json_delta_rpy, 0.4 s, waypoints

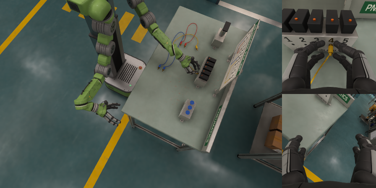R 342 -589 131, 81 24 -53, 50 -75 43, 126, tips 18 -74 147, 18 74 147, -18 74 147, -18 -74 147. L 698 -2 71, 85 0 -53, 0 -100 0, 20, tips 18 18 147, 18 -17 147, -18 -20 147, -18 19 147. Base. Camera 615 -755 1361, -15 28 -95, 89 46 -1

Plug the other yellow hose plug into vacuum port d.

{"right": {"position": {"x": 0.1, "y": -0.1, "z": -0.1}}, "left": {"position": {"x": -42.8, "y": 70.7, "z": 59.7}, "rotation": {"roll": 0.3, "pitch": 14.3, "yaw": -19.6}, "grip": 0.16, "thumb": {"thumb_x": 0.0, "thumb_y": 0.3, "thumb_z": 0.2}, "index": {"index_x": 0.0, "index_y": 0.1, "index_z": -0.5}, "middle": {"middle_x": 0.0, "middle_y": 1.7, "middle_z": 0.0}, "ring": {"ring_x": 0.0, "ring_y": -0.3, "ring_z": -0.1}}, "base": {"forward": 0.1, "left": 0.0, "turn_left": 0.0}}
